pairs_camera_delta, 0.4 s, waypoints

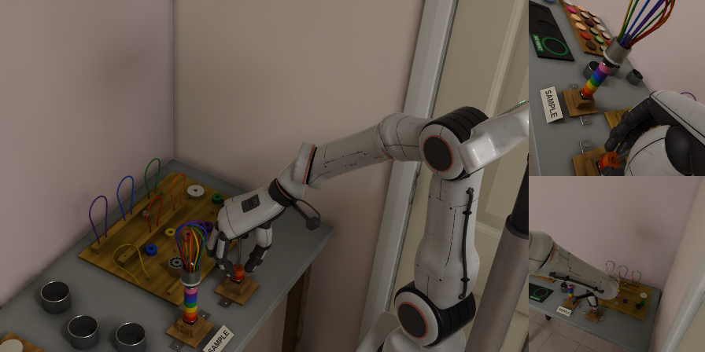R -54 194 1864, -9 76 64, -98 4 -19, 22, tips 22 45 177, 34 87 178, 9 89 178, -14 60 80, -31 59 72. Base. Camera 1395, 6 -78 -63

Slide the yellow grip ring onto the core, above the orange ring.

position x=+1 y=-4 z=-3 grip=+6 thumb thumb_x=+0 thumb_y=-3 thumb_z=+0 index index_x=+0 index_y=+4 index_z=+0 middle middle_x=+0 middle_y=+3 middle_z=+0 ring ring_x=+0 ring_y=-1 ring_z=+6 little little_x=+0 little_y=-2 little_z=+5
